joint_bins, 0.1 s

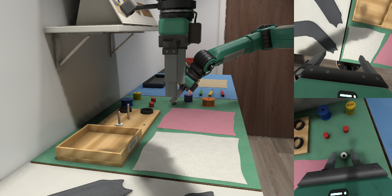R joints 86 65 -100 109 -128 54 60, 654 -365 27, 60 0 -80, -2 -100 -1, 45. L joints 107 49 -93 105 104 -97 57, 560 241 214, 0 0 -100, 0 -100 0, 110. Torso joints 513. Base. Camera 490 748 313, 24 -94 -24, -97 -24 -2

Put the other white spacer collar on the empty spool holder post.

128 128 128 128 127 128 128 105 128 128 128 128 128 128 128 255 128 128 128 128
